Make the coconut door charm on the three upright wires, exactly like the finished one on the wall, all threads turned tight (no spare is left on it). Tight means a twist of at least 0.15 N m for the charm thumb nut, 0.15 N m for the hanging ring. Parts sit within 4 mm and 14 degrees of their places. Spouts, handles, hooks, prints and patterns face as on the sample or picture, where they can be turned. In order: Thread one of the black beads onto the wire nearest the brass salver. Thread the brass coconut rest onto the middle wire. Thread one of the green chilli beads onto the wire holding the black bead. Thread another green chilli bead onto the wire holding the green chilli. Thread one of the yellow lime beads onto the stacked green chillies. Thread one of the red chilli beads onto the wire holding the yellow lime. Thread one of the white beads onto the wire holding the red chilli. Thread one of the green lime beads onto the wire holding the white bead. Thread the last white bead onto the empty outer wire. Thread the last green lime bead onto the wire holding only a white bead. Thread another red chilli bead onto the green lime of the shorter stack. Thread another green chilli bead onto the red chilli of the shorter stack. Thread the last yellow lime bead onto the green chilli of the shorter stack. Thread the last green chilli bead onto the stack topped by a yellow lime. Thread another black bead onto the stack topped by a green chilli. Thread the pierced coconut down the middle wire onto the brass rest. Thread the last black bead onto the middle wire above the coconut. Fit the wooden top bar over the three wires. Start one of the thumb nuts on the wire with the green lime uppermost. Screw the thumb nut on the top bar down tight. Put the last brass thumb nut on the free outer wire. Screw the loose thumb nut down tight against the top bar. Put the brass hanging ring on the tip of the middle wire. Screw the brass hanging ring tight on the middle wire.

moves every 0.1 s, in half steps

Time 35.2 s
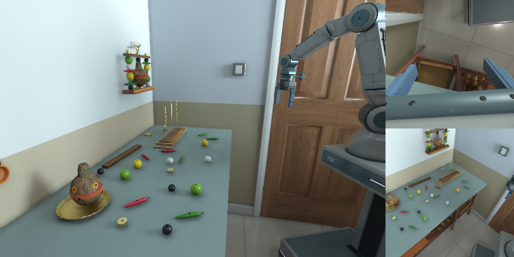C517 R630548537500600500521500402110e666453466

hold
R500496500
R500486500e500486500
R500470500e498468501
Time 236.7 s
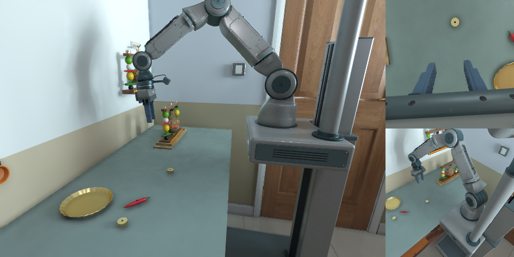C517 R460553451510599501505500400046e525444473

R489542374499436504500
R492548375499436504500
R492554375497436503500
R493560379497438503500
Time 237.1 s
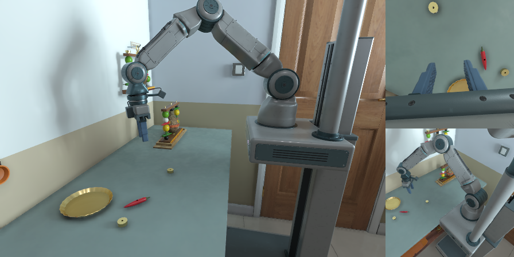C517 R458564424507600503551500414046e516452462

R490566384497438505500
R492572383497438503500
R493574385497438503500e454576445
R492576388495438504500
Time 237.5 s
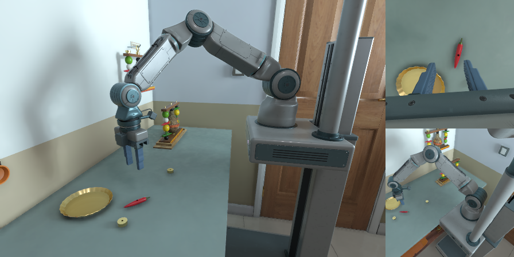C517 R456579399503600504584500446046e506466449

R492576388495438504500
R492574390497440503500
R492568398496444501500
R495554422496458501500
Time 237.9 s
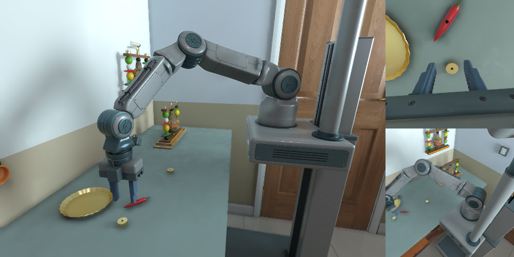C517 R455595377501600502599499486046e500485435

R495536449496472501500
R496516474498486501500
R498504492
hold
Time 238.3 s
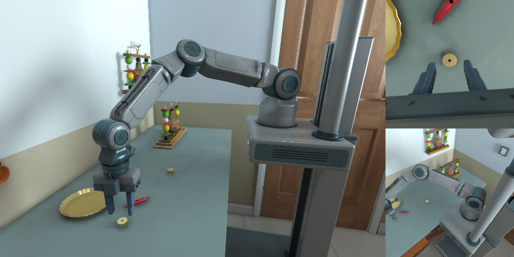C517 R454598372501600501600499495046e499492430

hold
hold
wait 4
R500518500
R500538500498498501500
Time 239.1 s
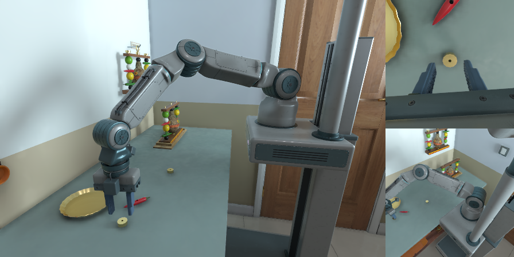C517 R454599372501600501600499495046e499492430

R499548498
R500542500501500502500
R502526499
R500508500
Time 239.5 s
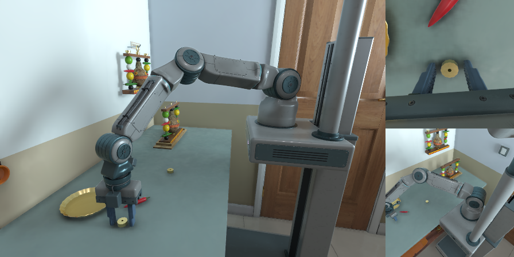C517 R454608372500600500600500496046e498498428

hold
hold
R500500500500500500460
R500500500500500500460
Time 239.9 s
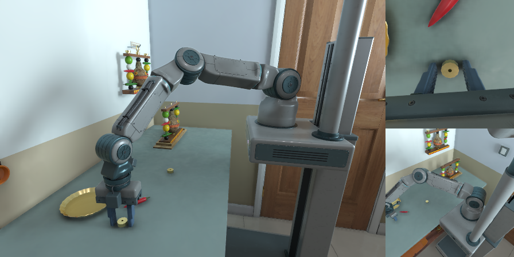C517 R454608371500600500600500495027e498498428

R500500500500500500460
R500500500500500500490
R500500500500500500490
R500500500500500500490
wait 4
R501476502
